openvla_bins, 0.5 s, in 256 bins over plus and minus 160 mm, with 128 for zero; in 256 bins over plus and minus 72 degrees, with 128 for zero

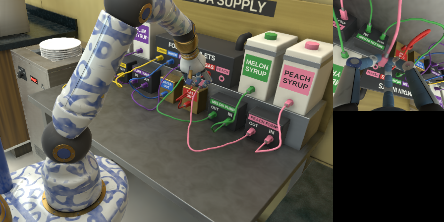R 117 -105 1098, 27 55 79, -75 -40 53, 8, tips 0 -26 145, 4 1 146, -5 2 147. Base. Camera 648, 4 -87 -49

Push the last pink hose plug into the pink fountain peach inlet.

163 124 179 127 130 128 50 128 128 128 128 128 128 128 128 128 128 128 128
